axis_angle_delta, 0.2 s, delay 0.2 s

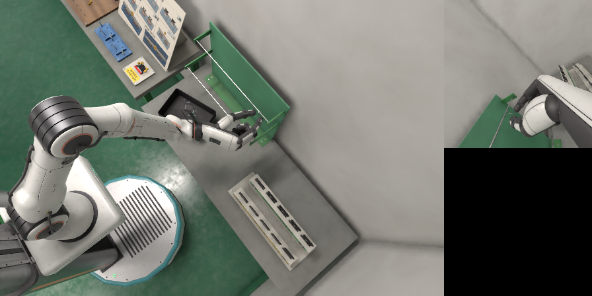R 758 -117 285, 99 0 -15, 0 -100 1, 3, tips 21 48 177, 22 84 179, 9 62 105, -14 57 94, -30 56 85. Base. Camera 434 -340 1186, 18 22 -96, 79 -61 0

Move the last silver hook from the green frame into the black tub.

position: 0.3 0.0 0.0; rotation: 0.01 0.92 -0.39 0.2; gripper: 0.0; thumb: 0.1 0.5 0.0; index: 0.0 -0.6 0.0; middle: 0.0 0.0 0.0; ring: 0.0 0.0 0.0; little: 0.0 0.0 0.0
